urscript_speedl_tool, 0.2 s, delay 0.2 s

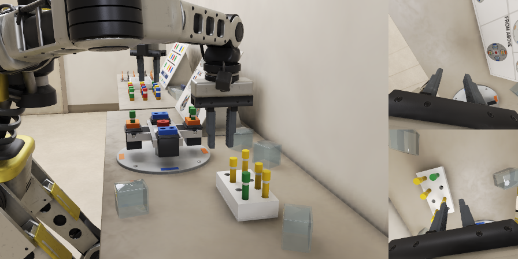R 51 233 725, 0 100 0, -98 0 -19, 26. L -151 195 1289, 0 100 0, 91 0 -40, 46. Base. Camera 367, 0 28 96, 100 0 0

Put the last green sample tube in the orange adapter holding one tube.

speedl(in_tool([0.076, -0.040, 0.040, 0.00, 0.00, 0.00]), a=5) # right
rq_move(196) # right
speedl(in_tool([0.000, 0.000, 0.000, 0.00, 0.00, 0.00]), a=5) # left
rq_move(149) # left
set_base([0.000, 0.000, 0.00])
